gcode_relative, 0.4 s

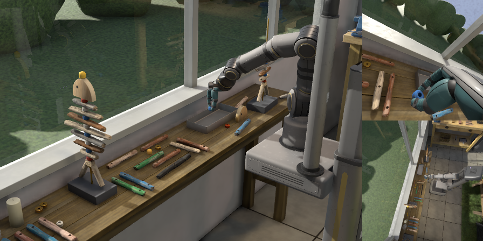R 406 79 191, 7 12 -99, 86 -51 0, 8, tips 13 25 104, 13 53 106, 6 38 53. Base. Camera -640 1516 957, 58 -70 -42, -77 -64 0

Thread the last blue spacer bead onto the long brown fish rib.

G91 G1 X-0.1 Y-0.3 Z0.1 A0.0 B0.0 C0.0 S0.0
M100 (base) 2.0 -93.9 0.1
